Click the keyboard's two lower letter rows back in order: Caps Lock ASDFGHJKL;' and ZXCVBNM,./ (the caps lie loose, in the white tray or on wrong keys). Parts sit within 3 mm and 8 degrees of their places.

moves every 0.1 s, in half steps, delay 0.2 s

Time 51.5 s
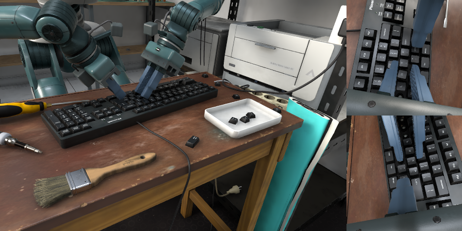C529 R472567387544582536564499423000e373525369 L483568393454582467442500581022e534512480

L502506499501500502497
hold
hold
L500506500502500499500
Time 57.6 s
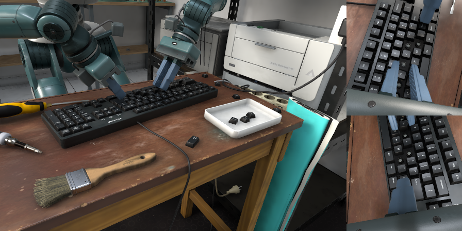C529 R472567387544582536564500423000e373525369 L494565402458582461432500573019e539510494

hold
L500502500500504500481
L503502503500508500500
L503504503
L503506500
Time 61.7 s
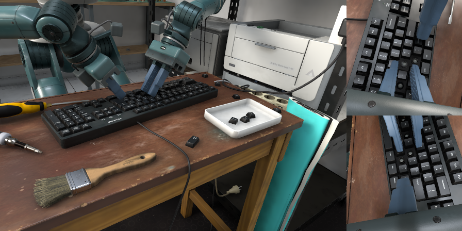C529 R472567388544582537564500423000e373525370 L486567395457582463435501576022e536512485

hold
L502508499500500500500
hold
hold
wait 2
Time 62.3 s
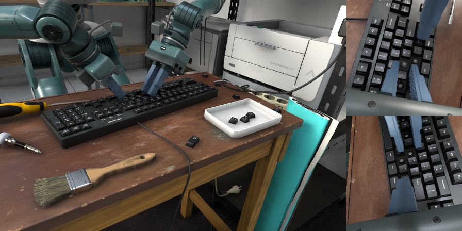C529 R472567388544582537564500423000e373525370 L486567395457582463435500576020e536512485

L502504499
hold
L502502499
L502502499500500500496
hold
L502504499501500502496
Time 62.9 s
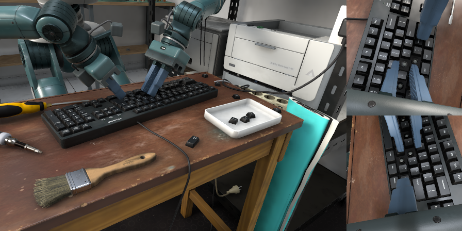C529 R472567388544582537564500423000e373525370 L486567395457582463435500576019e536512485

hold
L502504499502500499496
hold
hold
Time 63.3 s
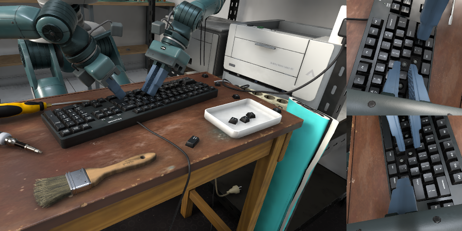C529 R472567388544582537564500423000e373525370 L486567395457582463435500576015e536512485

hold
L502500499499500498490
L502498499495500497500
L502498499493500495500
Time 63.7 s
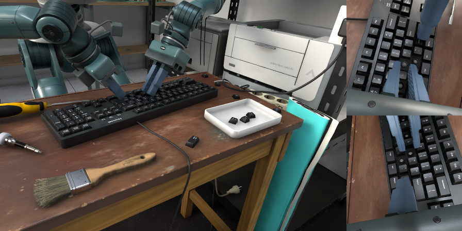C529 R472567388544582537564500423000e373525370 L486567395458583462435501576015e536511485

L502496499493500495500
L502494499496500495500
L502494499496500495500
hold
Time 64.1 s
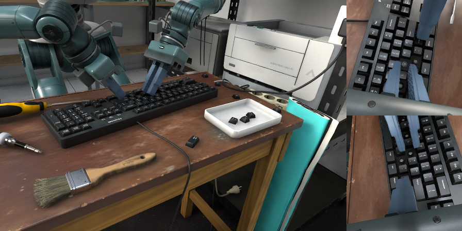C529 R472567388544582537564500423000e373525370 L486567395461582459435506575014e537511486

hold
hold
hold
R500518497 L500498497501500502506
R500508497 L500492497
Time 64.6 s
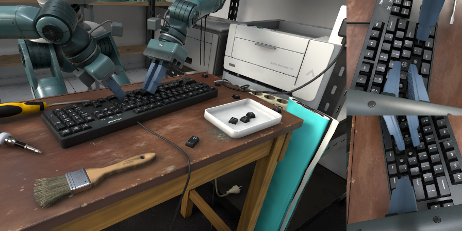C529 R472567388544582537564500423000e373525370 L486566395462582458435508575014e537511487

R500506497 L495480494503500503500
L488476489505500506500
L484488485508500506500
L484504485508500506500
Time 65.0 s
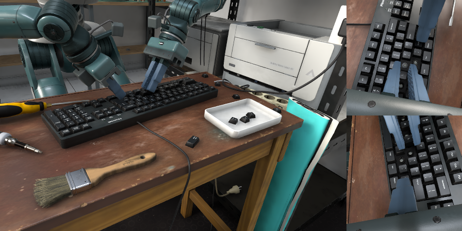C529 R472567388543582537564500423000e373525369 L485562394460582460435505575015e537510485

L489508491
hold
hold
hold
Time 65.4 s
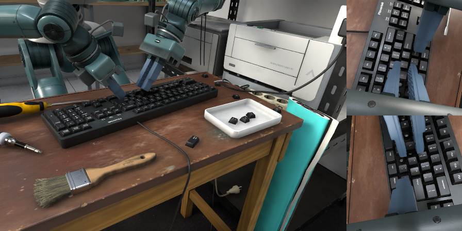C529 R472567388543582537564500423000e373525369 L483563392458582463435500576015e535510482

hold
hold
L498502501
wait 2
R500506497
hold
L502502499
L500508497501502502500
L499514498
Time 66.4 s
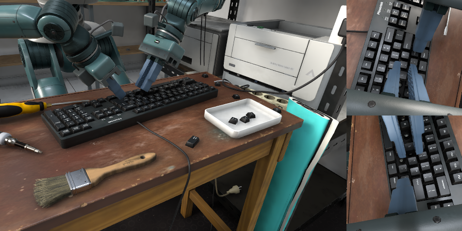C529 R472567388543582536564500423000e373525369 L483563392458583463435501576015e535510482

L500516500
L500516500
L500512500
L500508500500500500510
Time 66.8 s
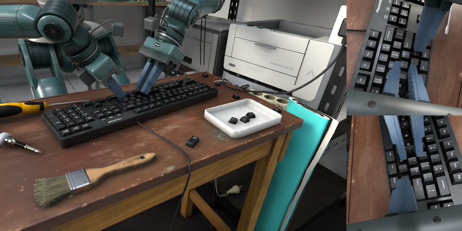C529 R472567388543582536564500423000e373525369 L483566392457582463435500576015e534512481

L500504500500500500504
hold
hold
L502498499
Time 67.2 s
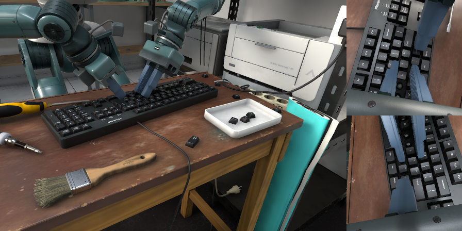C529 R472567388543582536564500423000e373525369 L483567392457582463435500576019e534512482

L502494499
L500492500
L500490500
L500492500
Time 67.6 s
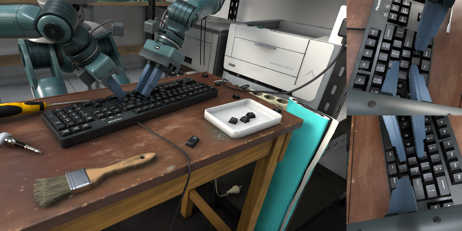C529 R472567388543582536564500423000e373525369 L483566392457582463435500576019e534512481

hold
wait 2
L503502500500500500482
L504504505
L504504505
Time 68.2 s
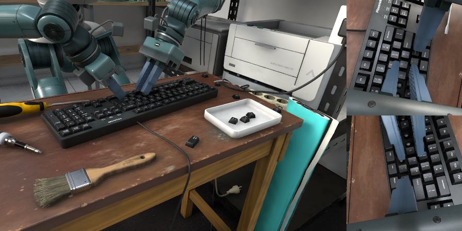C529 R472567388543582536564500423000e373525369 L483565392457582463435500576019e535511482

L501506502
L502510499
L500516500
L500530500
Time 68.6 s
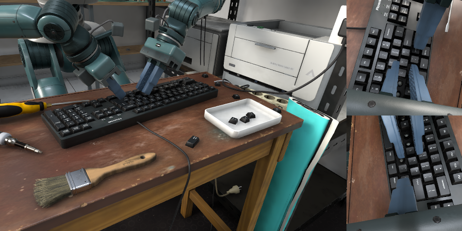C529 R472567388543582536564500423000e373525369 L483566393457582463435500576012e535512482

L500544500
L501548502
hold
hold
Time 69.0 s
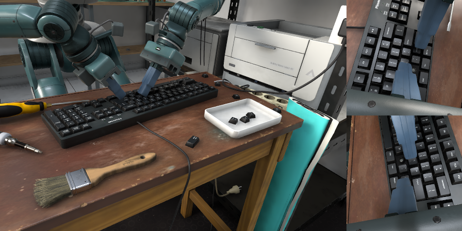C529 R472567388544583536564499423000e373525369 L483567393456581461435501576000e534513483

hold
R500496497 L501530502e498500491
R500486497 L501514502
R502486496 L501500502
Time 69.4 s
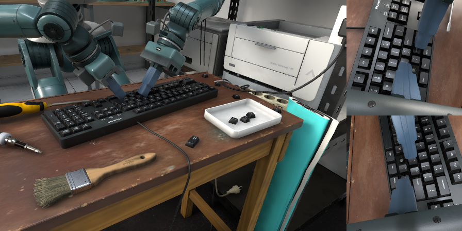C529 R472567388543583536564500423000e373525369 L483567393456581462435501576000e535512483

R503492500 L503486503503500497522
R512488508 L512476514
R527482516 L525474529
R547486528 L544482552
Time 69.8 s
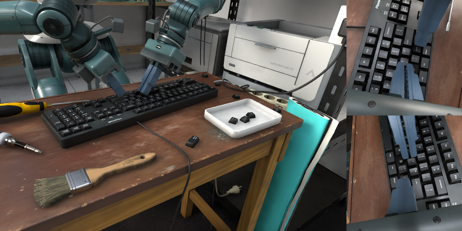C529 R473564388543583536564500423000e374524369 L484565394457583464435500576012e536510483

R564494538 L557488567
R573498543 L558496569
R573500543 L549502561501500502500
R564504538 L535512544
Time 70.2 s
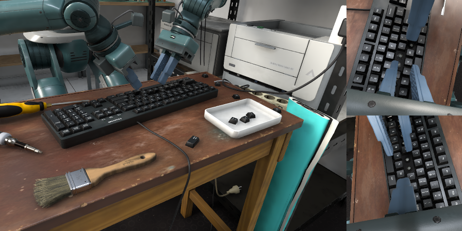C529 R486562395543583536564500423000e388526370 L495562407457583463435500576022e541507498

R552508530 L522516526
R535514520 L509512511
R522516513
R510520505 L500502500
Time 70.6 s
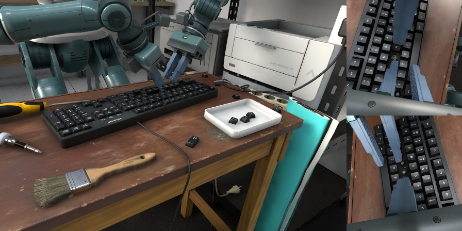C529 R497564402543583536564500423000e400527373 L500564413456582464435499576022e542507505

R501522502
R499526498
R497528500
R497530500
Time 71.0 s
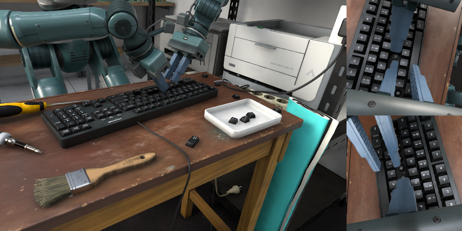C529 R498567403544582536564500423000e400529374 L500564413457583464435499576022e542507505

hold
hold
hold
L502510499
L503520497
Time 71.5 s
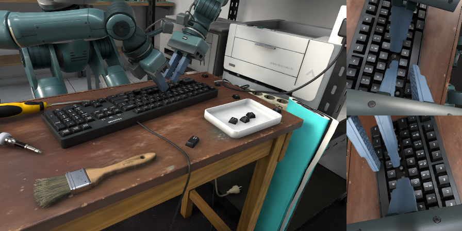C529 R498567403545582537564499423000e400529374 L500564414457583464435499576022e542507505

L503524497
L502518499500498500500
L503510500
hold
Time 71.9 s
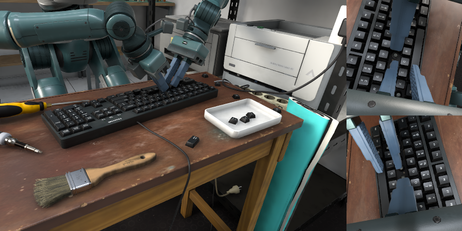C529 R498567403545582537564499423000e400529374 L500568413457583464435499576022e541509505

L503506500501500502497
hold
hold
hold
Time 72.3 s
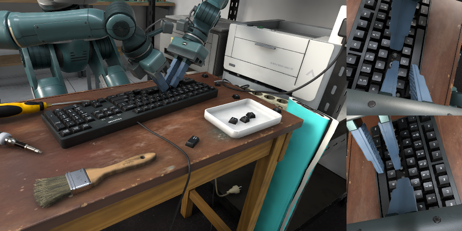C529 R498567403545582537564499423000e400529374 L500568413456582464435499576019e541509505

L503504497
L503502497
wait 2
L503502500500500500496
hold
L502502499500500500496
hold
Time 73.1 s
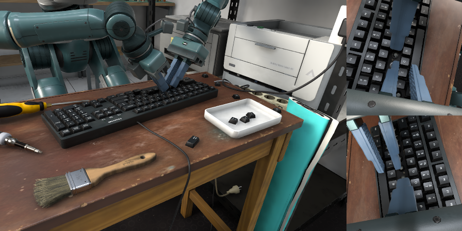C529 R498567403545582537564499423000e400529374 L501568413456582463435499576016e541509505

L502502499502500499496
hold
L502502499500500500500
hold
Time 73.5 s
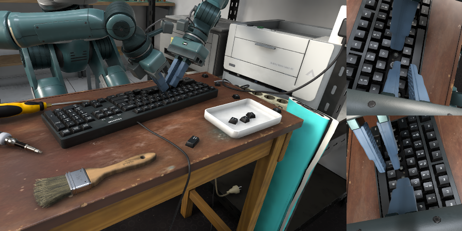C529 R498567403545582537564499423000e400529374 L501568413457583464435499576015e541509505

hold
L500500500497500497490
L500498500493500495500
L500496500492500494500
L500494500491500492500
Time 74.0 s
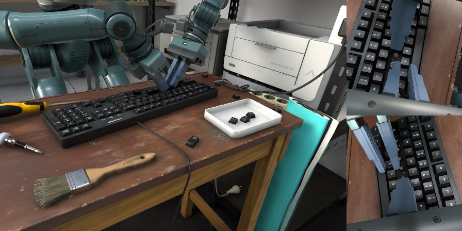C529 R498567403545582537564499423000e400529374 L500568413459583462434502575014e541509506

L500492500492502494500
L503494500495502497500
L502500499
hold
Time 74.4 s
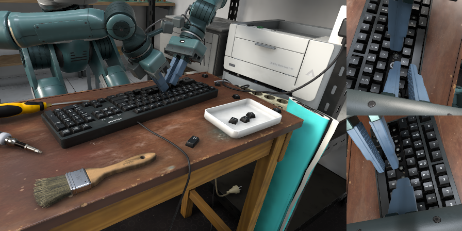C529 R498567403545582537564499423000e400529374 L500566414462582457435510576014e542508508

L502502499500500500500
L502502499
R497528500 L502502499500500500506
R497518500 L502498499
R497508500 L503492500
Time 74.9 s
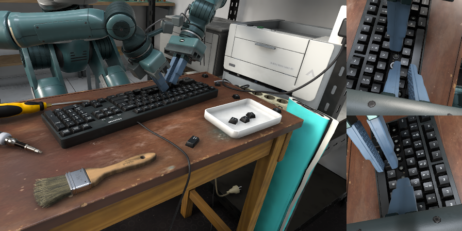C529 R498567403545582537564499423000e400529374 L500566414462582457435510576014e542508508

R498506501 L507482505501500502500
L513476510504500502500
L525482521508500506500
L533492527511500509500
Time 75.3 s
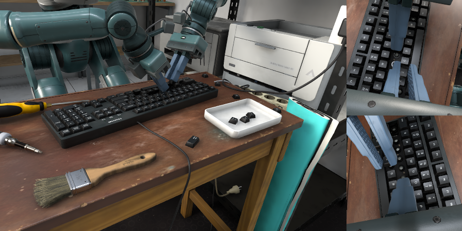C529 R498567403544582536564500423000e400529374 L503562415461582459435508576015e542506509

R497506500 L528504524509500508500
L519512516505500506500
L508512506503500503500
hold
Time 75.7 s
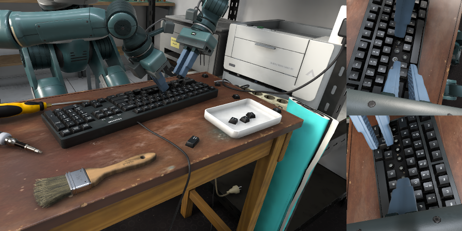C529 R498567403544582536564500423000e400529374 L508563419457582463435500576015e542505513

hold
L500500500
Le503490500
hold
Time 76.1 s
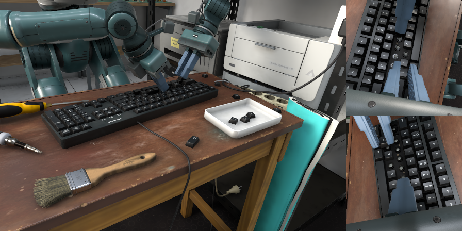C529 R498567403544582536564500423000e400529374 L508563420457582463435500576015e542505513

L500504500
L499510498
L499514498500502500500
L500516500
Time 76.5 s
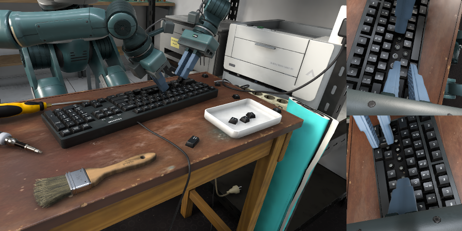C529 R498567403544582536564500423000e400528374 L508564419457582463435500576015e543505513

L500514500
L500512500
L500508500500500500510
L500504500500500500505
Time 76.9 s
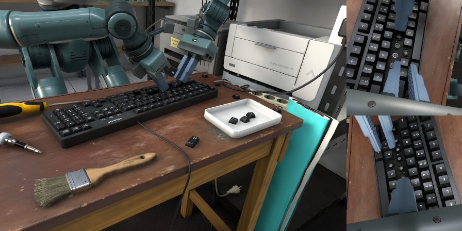C529 R498567403544582536564500423000e400528374 L508567419457583464436500576015e542506512

L500500500
hold
L500498500
L500494500
L500490500
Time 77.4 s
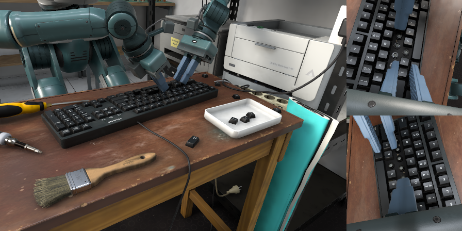C529 R498567403544582536564500423000e400528374 L508567420457582464436500577020e542506512

L500490500
L500492500
hold
hold
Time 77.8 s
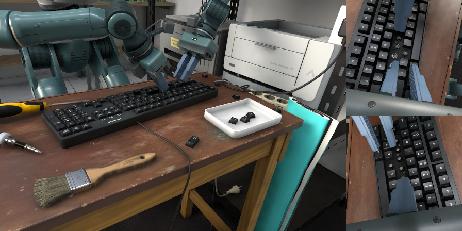C529 R498567403544582536564500423000e400528374 L508565420457583464436500576020e542505512

hold
L500502500500500500480
L500504500
L500506500
L500506500
L500508500
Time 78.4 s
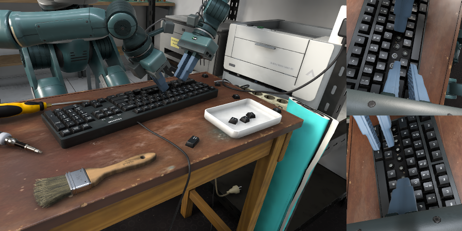C529 R498567403544582536564500423000e400528374 L508565420457583464436500576006e542505512

L500514500
L500532500
L500546500
L501548502
